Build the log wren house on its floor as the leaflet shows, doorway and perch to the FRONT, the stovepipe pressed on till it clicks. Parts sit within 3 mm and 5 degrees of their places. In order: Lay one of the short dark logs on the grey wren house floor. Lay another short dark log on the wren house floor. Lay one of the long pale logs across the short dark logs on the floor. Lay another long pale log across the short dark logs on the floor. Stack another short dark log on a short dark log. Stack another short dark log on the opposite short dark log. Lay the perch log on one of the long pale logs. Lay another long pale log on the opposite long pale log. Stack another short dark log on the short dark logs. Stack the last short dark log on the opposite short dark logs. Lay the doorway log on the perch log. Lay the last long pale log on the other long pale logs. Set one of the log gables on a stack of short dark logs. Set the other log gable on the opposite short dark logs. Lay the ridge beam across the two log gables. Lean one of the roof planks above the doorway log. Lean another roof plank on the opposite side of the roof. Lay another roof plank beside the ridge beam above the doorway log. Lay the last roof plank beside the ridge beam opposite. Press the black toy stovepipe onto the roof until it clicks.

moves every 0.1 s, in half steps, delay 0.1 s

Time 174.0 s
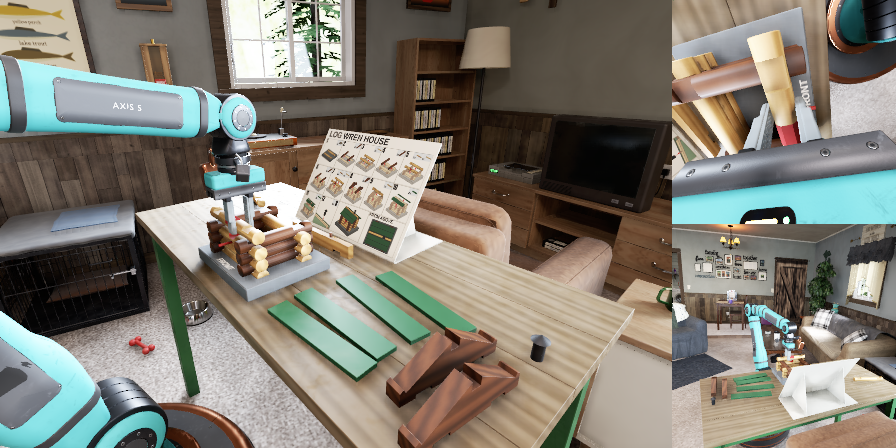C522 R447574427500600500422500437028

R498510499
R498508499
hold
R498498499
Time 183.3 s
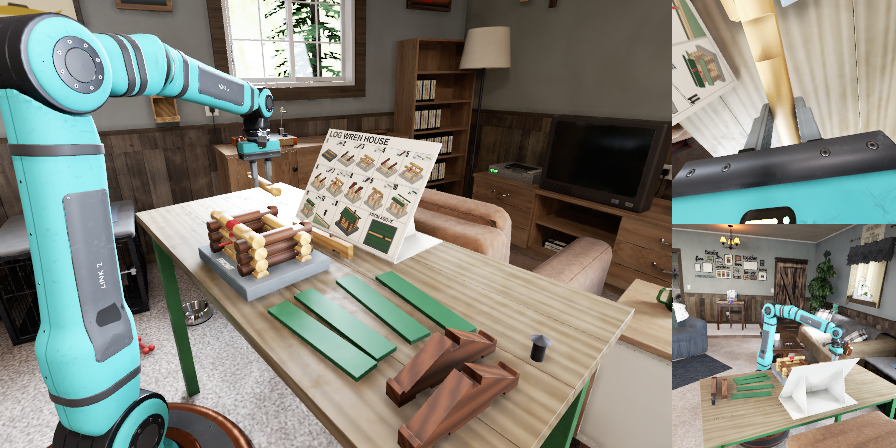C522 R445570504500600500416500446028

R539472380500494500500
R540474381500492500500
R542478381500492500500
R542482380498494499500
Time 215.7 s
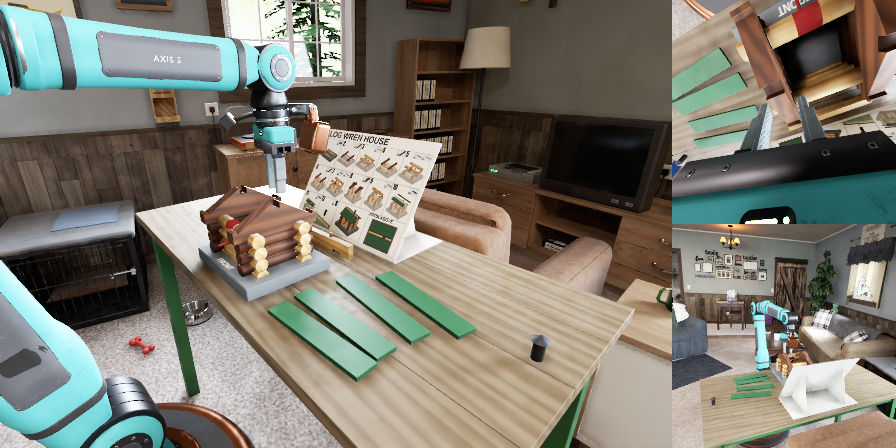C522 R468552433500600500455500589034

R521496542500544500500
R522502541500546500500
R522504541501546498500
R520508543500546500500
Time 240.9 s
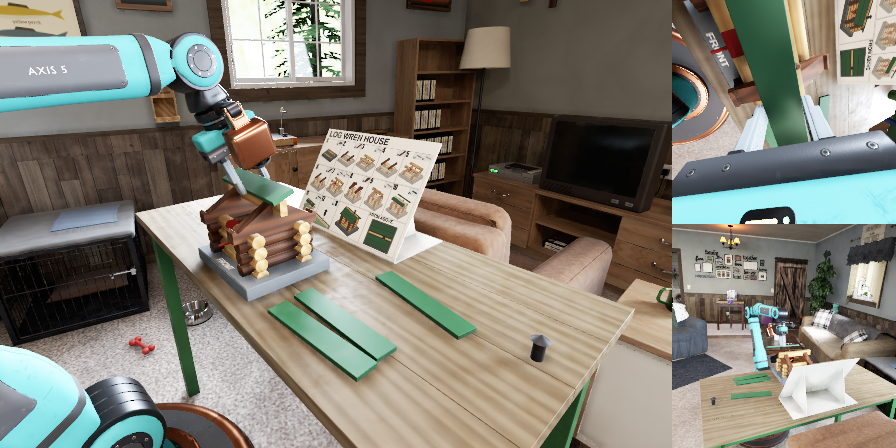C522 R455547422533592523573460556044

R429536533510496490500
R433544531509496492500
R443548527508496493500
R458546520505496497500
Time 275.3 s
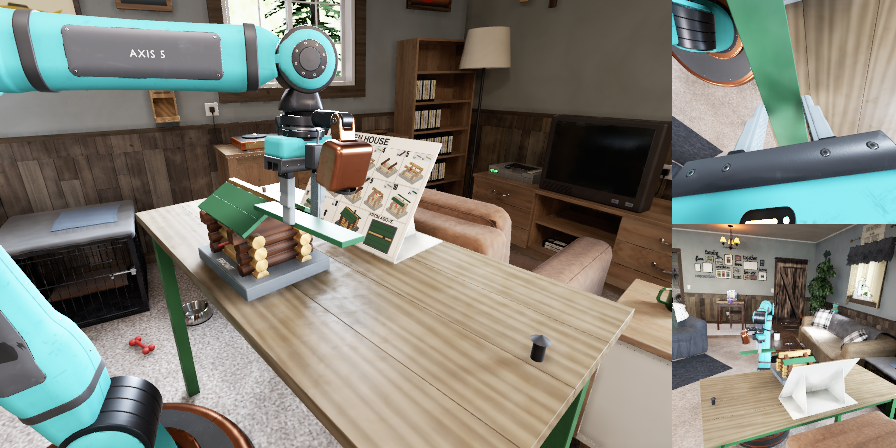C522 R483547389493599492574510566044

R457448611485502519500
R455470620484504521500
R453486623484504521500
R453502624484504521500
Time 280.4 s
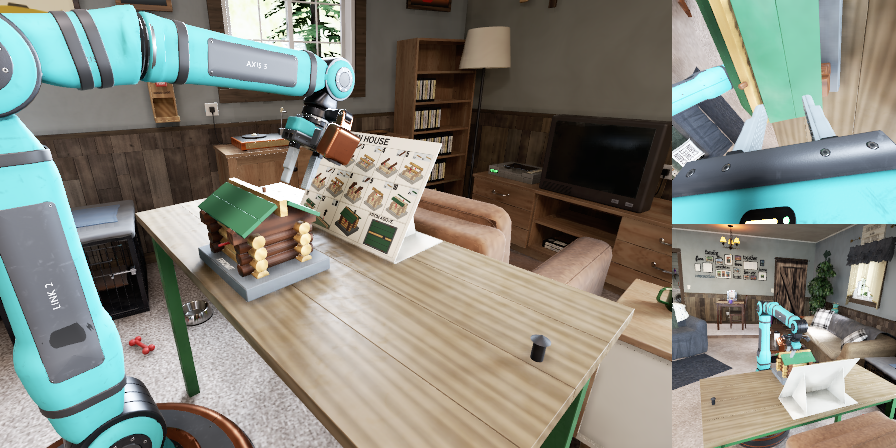C522 R481552433467590473567543560046

R599518417508492488500
R600520418508492488500
R600522418508492488500
R599524418508494489500
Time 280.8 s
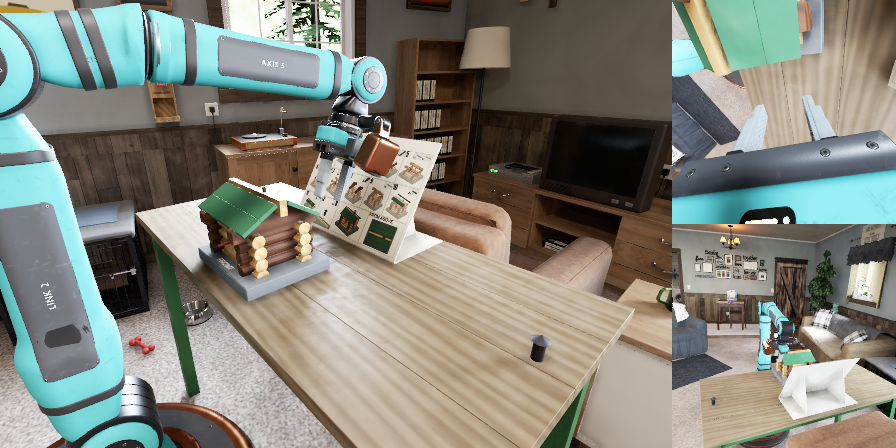C522 R499556419474594477567535566046

R600524419507494487500
R599526419507494487500
R599526421509492489500
R598528420509492489500
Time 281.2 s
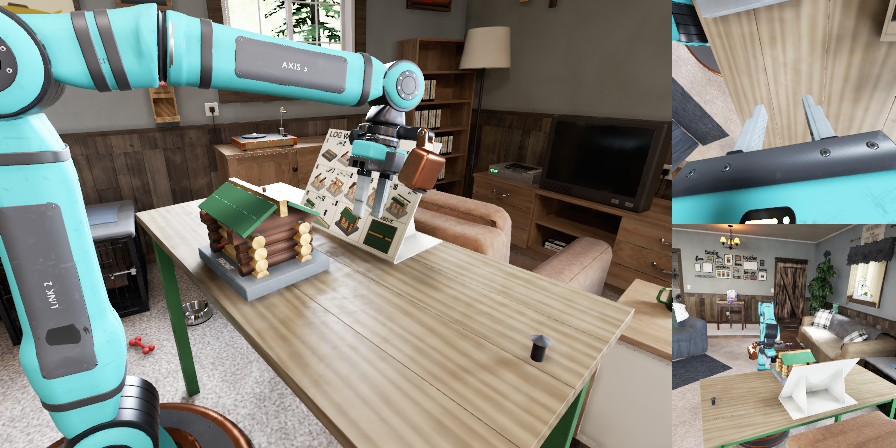C522 R517560405481596481566527570046

R597528420509492489500
R598530421509492489500
R598530421509494489500
R598532420509494489500
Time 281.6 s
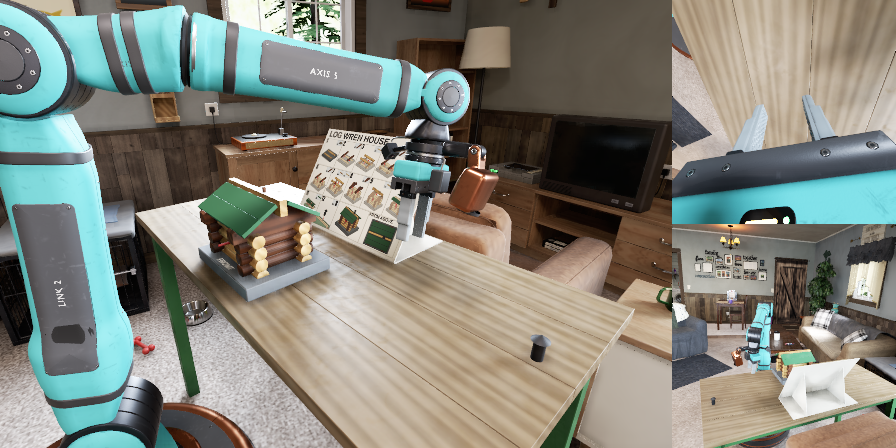C522 R535566390487598486564519574046

R596532421509494489500
R595534423509492489500
R595536424510492490500
R595538424510494490500
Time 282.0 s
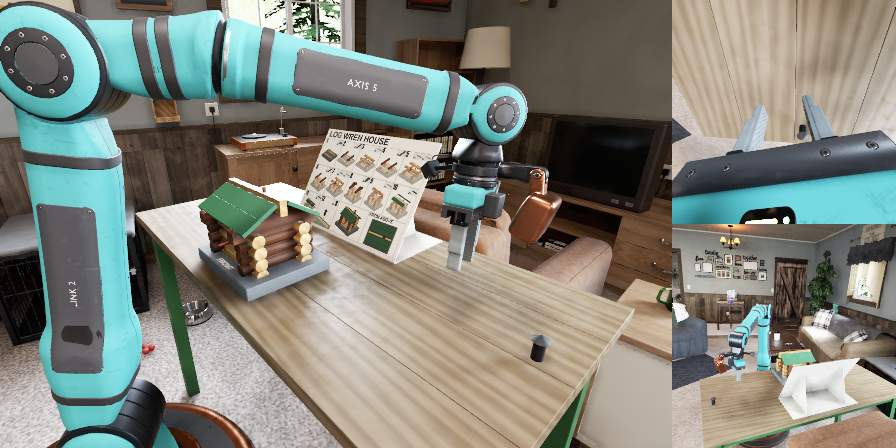C522 R553572376493599492562511578046

R593540425510494490500
R583542431508494491500
R572542443507494492500
R550540460
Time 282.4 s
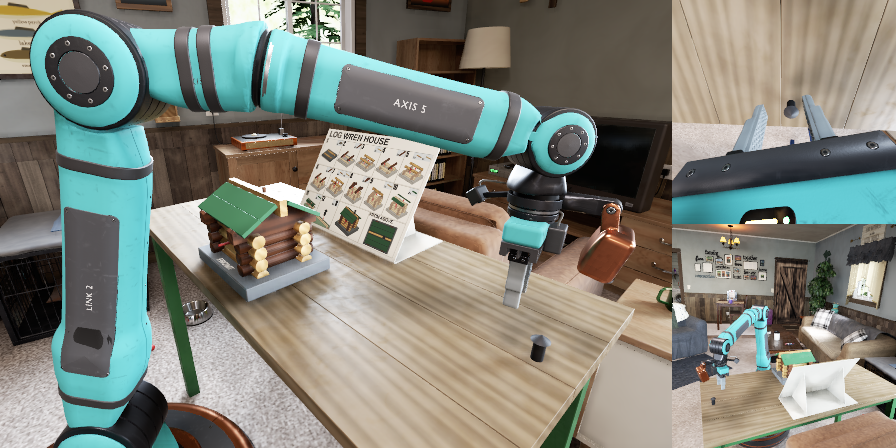C522 R569580363498600498559503581046

R531536475502498496500
R512524489
R502512496500500497500
hold
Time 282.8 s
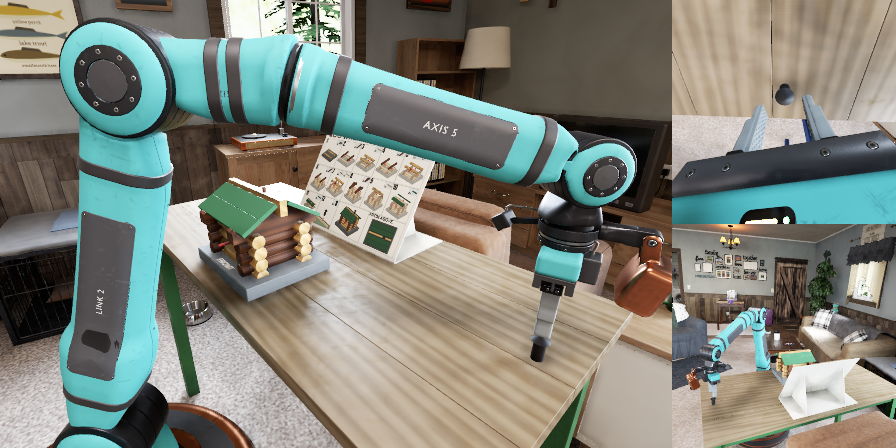C522 R575586359499600500558500581046

hold
hold
R498514501
R497530502
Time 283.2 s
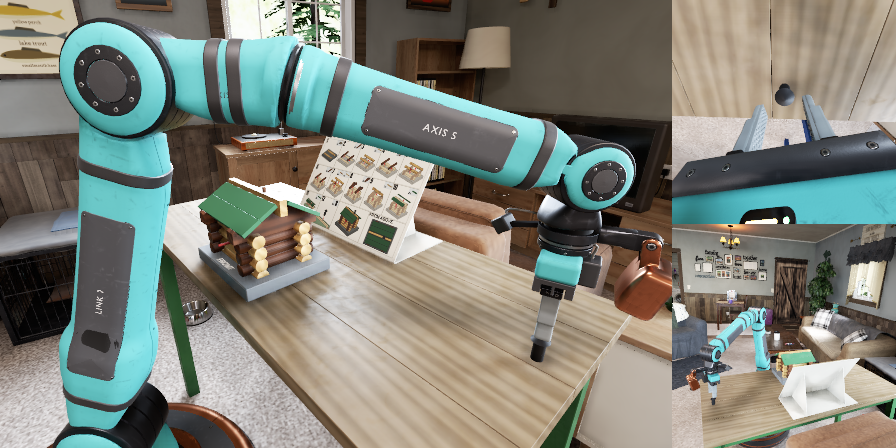C522 R575586359500600500558500581046

R497542502
R496538501
R497524500
hold
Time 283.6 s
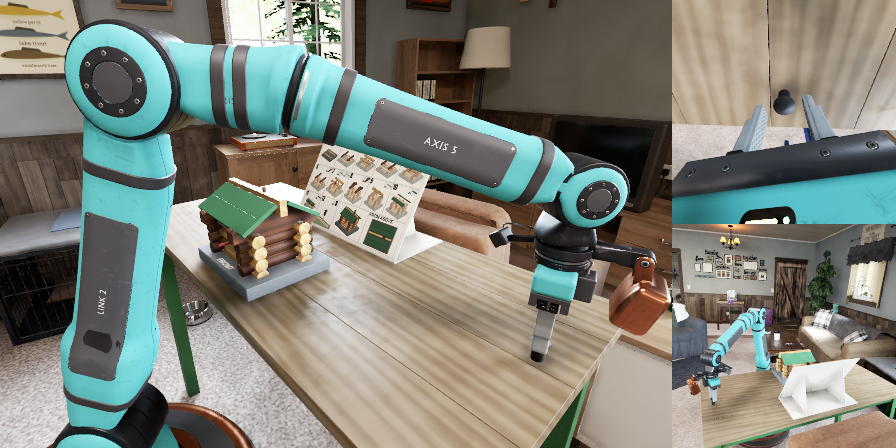C522 R575593359500600500558500581046

hold
hold
R498498501500500500475
hold
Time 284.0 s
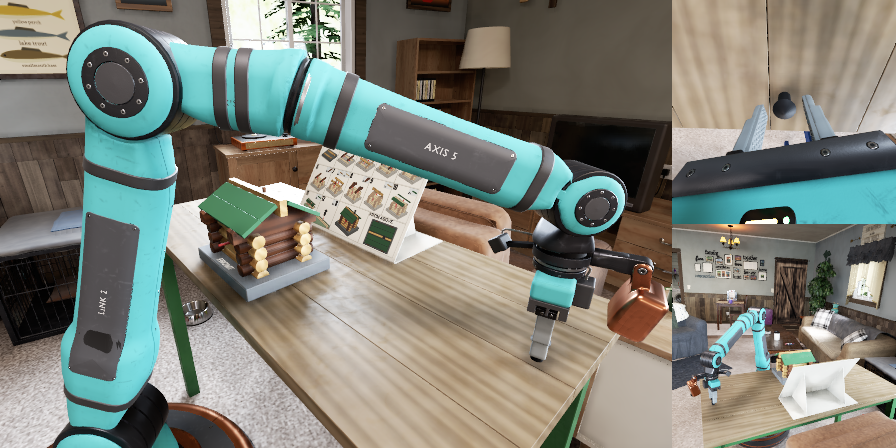C522 R575594359500600500558500581036

hold
hold
hold
R497496500500500500494
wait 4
R496496501
hold
hold
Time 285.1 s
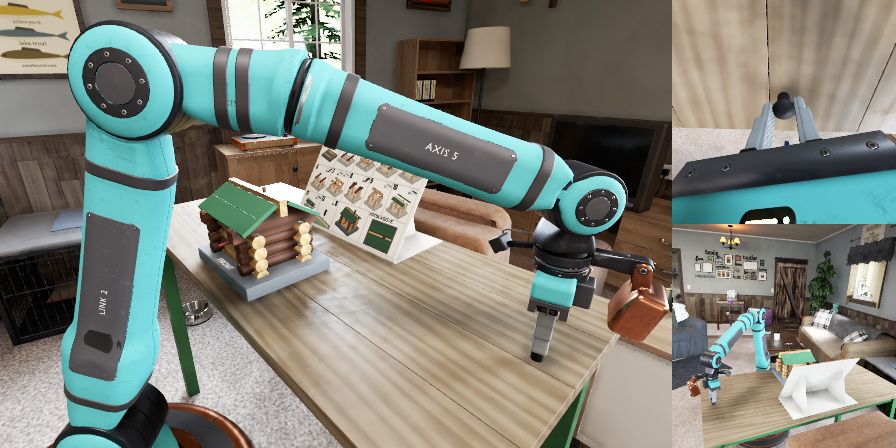C522 R575594359500600500558500581026

hold
R498480501
R495460503
R478438513
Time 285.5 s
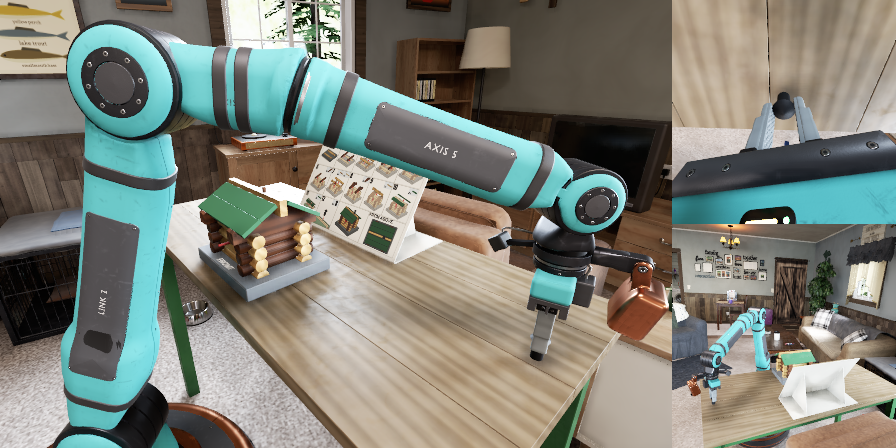C522 R575592359500600500558500581026

R457430526
R431430542
R415434553
R405440560
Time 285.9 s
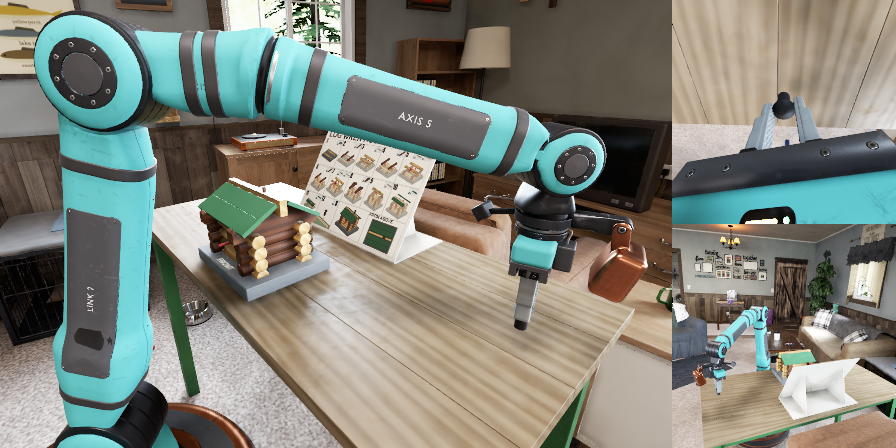C522 R565580366500600500558500581026

R402444563
R400448564
R400450564
R400450564
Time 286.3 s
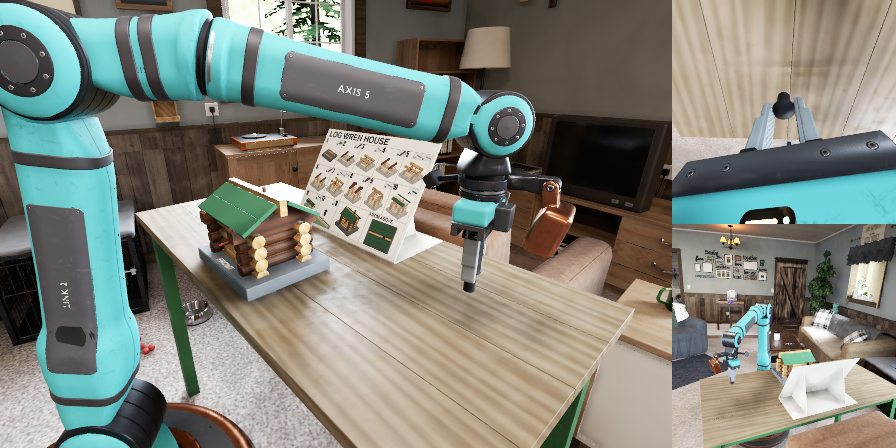C522 R547570377500600499558500581026

R400450564
R399452565
R399452565
R397454566
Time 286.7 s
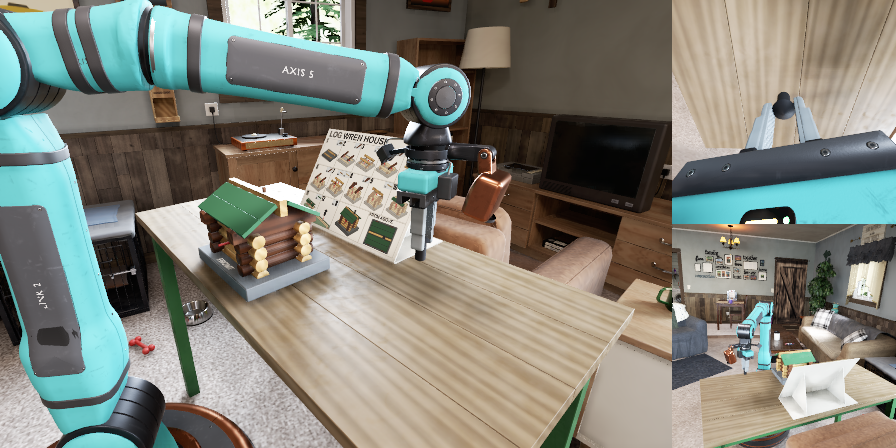C522 R529562389500600499558500581026

R396454564
R396456564
R399456565
R399458565
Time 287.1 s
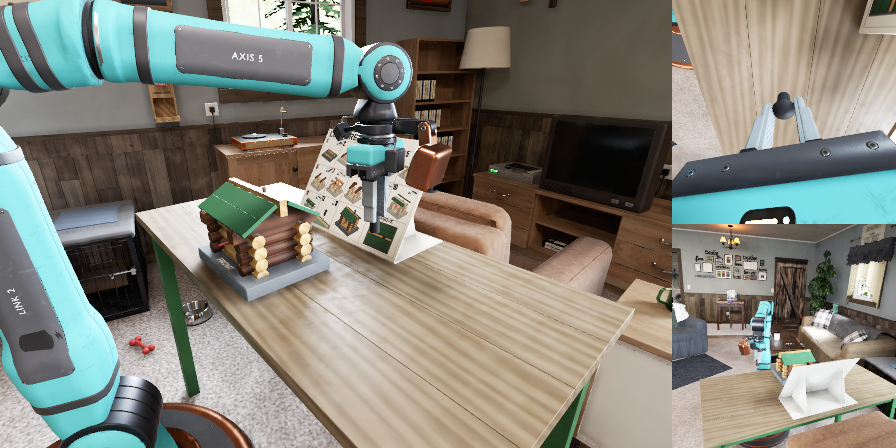C522 R511554400500600499558500581026

R399458565
R397460566
R397460566
R397462566
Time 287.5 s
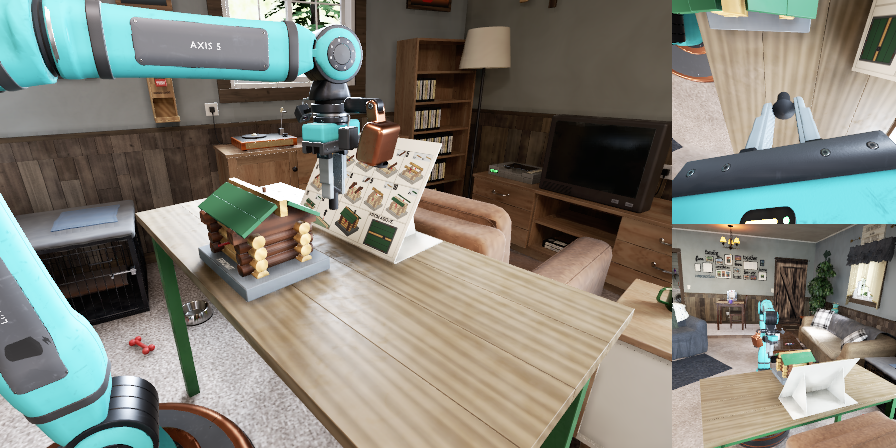C522 R493547412501600499558500581026

R396464564
R396466567
R397470566
R404476561
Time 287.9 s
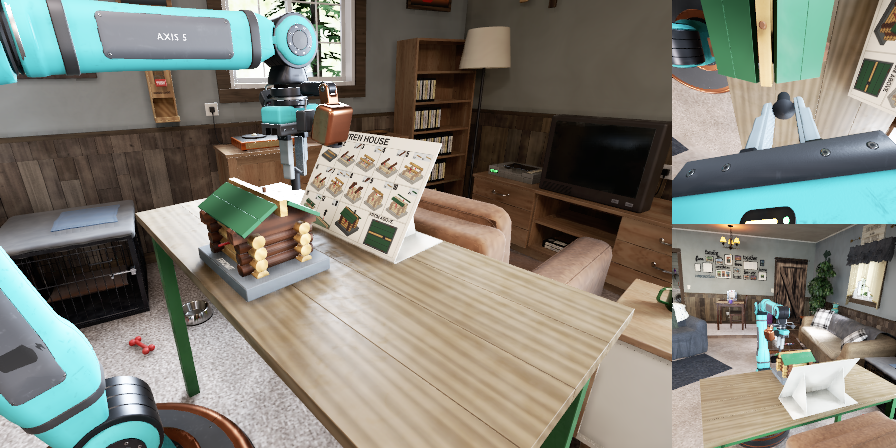C522 R474541424501600499558500581026

R415484553
R434494542
R453504531
R473512517
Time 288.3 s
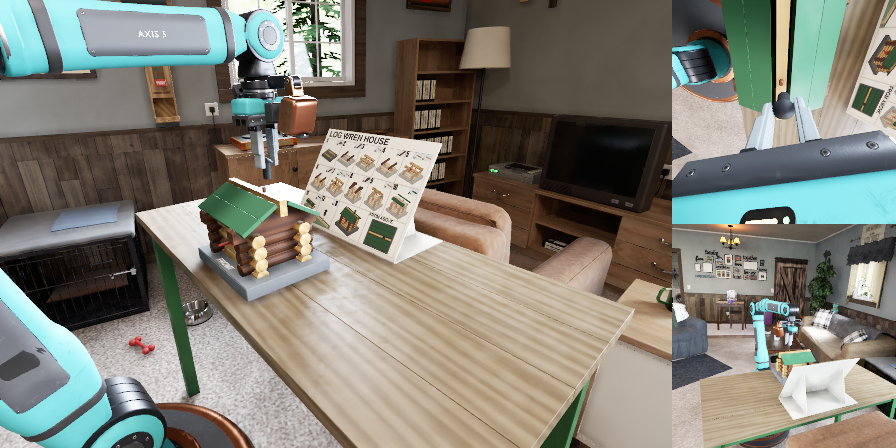C522 R461540432500600499558500581026

R487514506
R496510501
hold
hold
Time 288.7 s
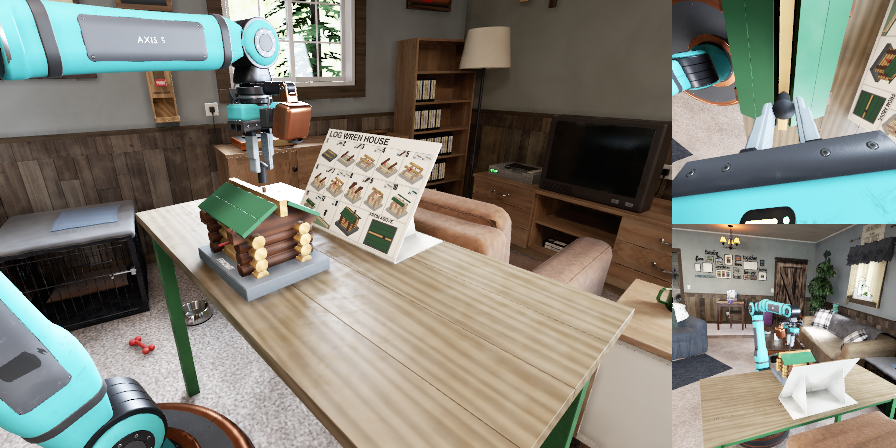C522 R460542433500600500558500581026

hold
hold
hold
R499500498
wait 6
R500500497
R499502496
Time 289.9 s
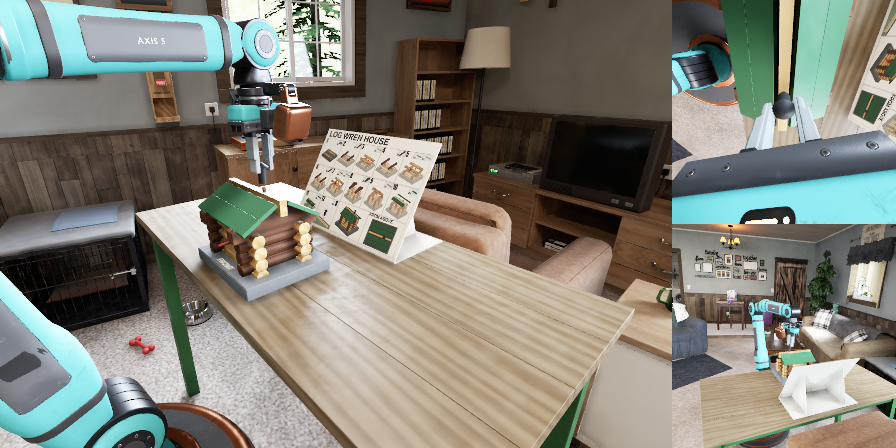C522 R460542433500600500558500581026

R499504496
R499506496
R499508498
R499510498
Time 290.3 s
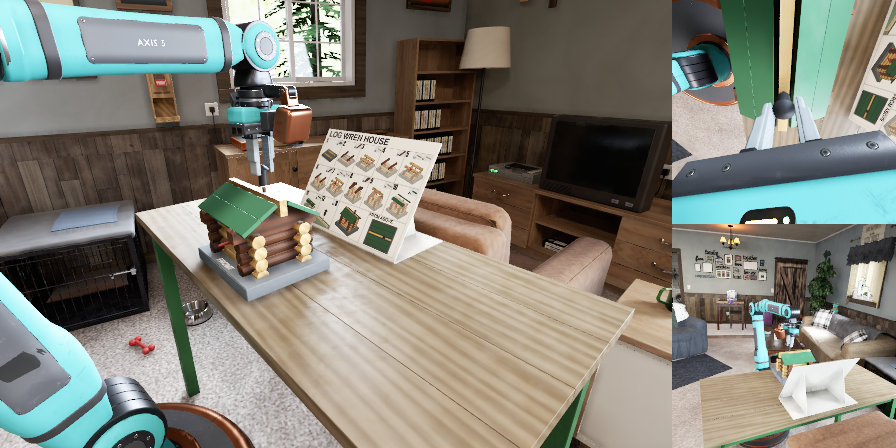C522 R460544433500600500558500581026

R499510498
R499508498
R499508498
R497508500
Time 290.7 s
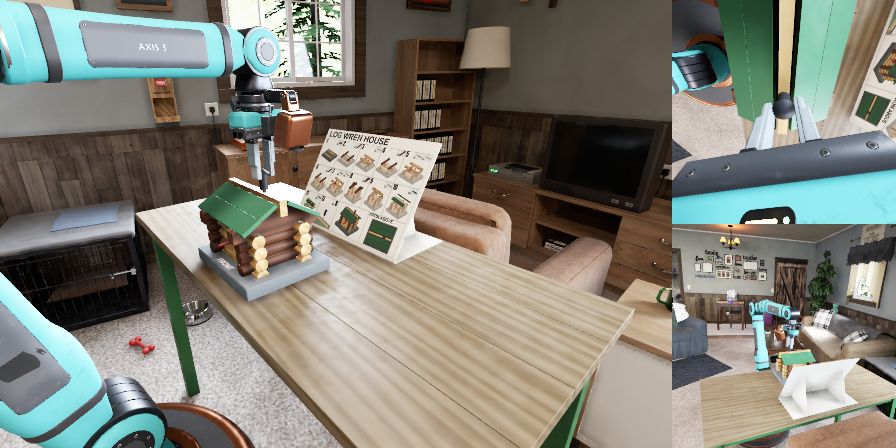C522 R461546433500600500558500581026

R497510500
R499510498
hold
R499498498
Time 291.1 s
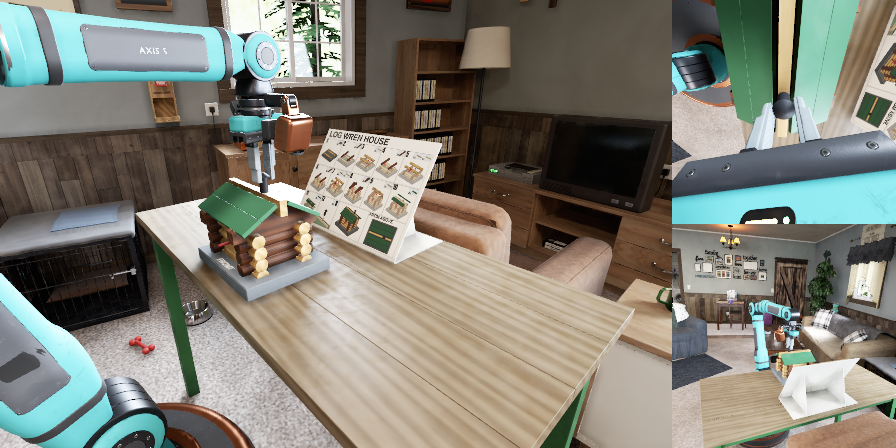C522 R461547433500600500558500581026

hold
hold
hold
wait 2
R498498497500500500522
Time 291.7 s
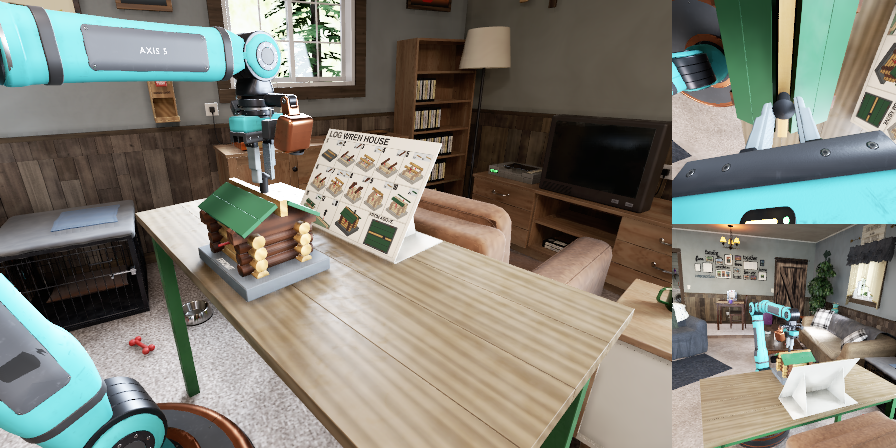C522 R461547433500600500558500581026

hold
hold
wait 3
R497484500
R497466500502500499540
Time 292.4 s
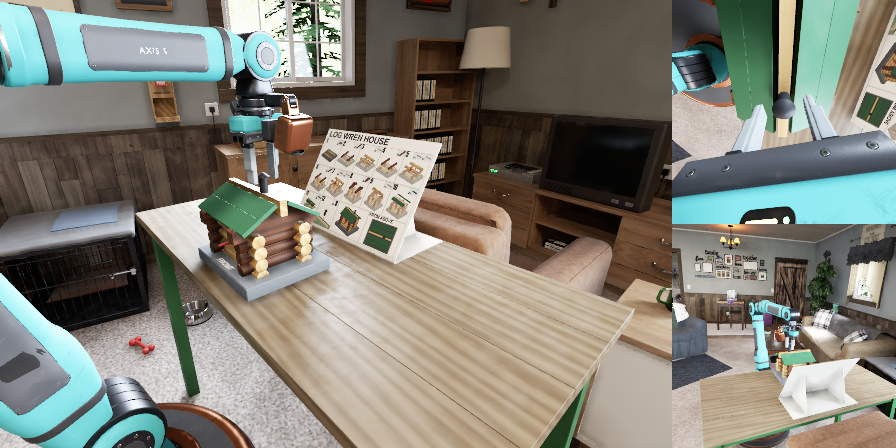C522 R460547433500600500558500581048

R497444500502500499540
R499426498502500499540
R499414498500500500526
R499406498
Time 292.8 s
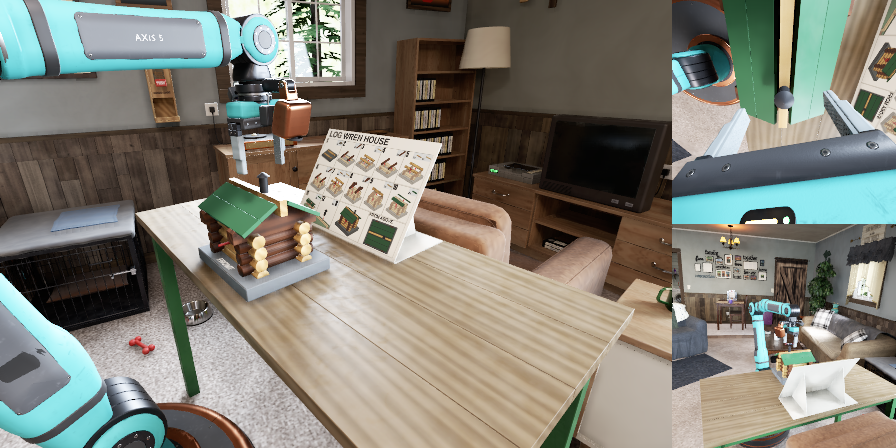C522 R460537433500600500558499581110

R499410498
R499420498
R499438498
R497454500
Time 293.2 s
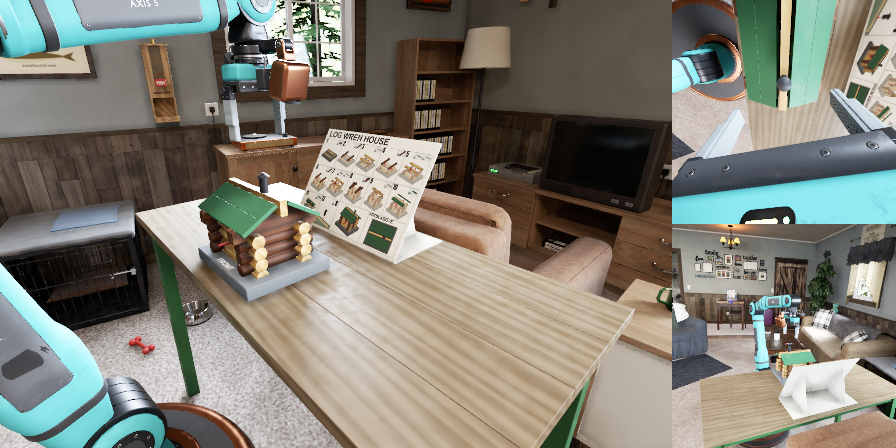C522 R460521433500600500558500581110

R497472500
hold
hold
hold
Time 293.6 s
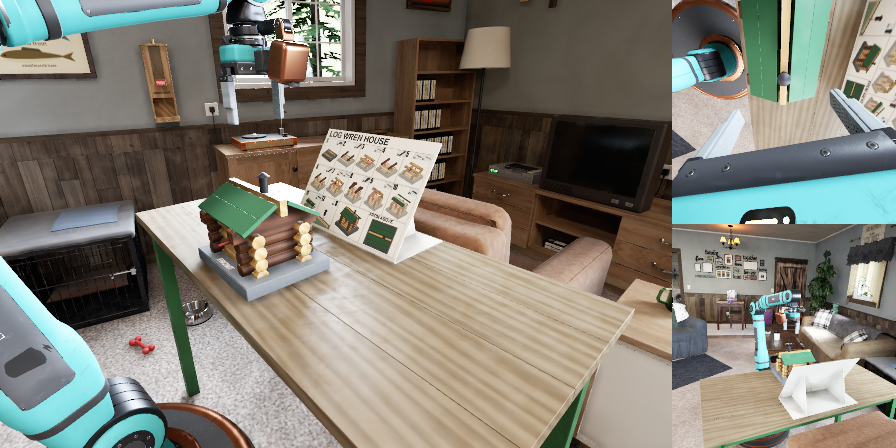C522 R460517433500600500558500581110

hold
hold
hold
hold
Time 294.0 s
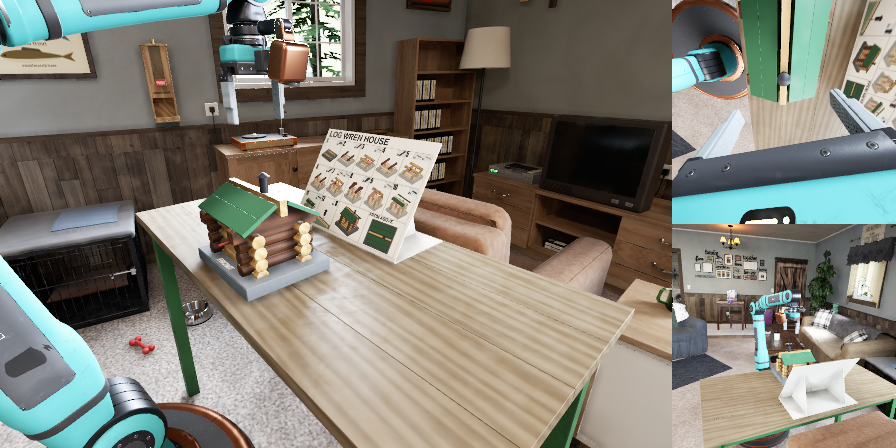C522 R460517433500600500558500581110

hold
hold
hold
hold
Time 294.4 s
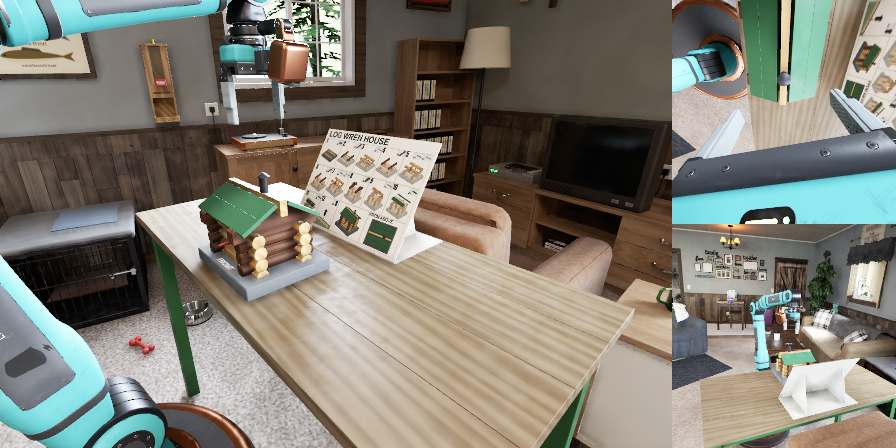C522 R460517433500600500558500581110

done
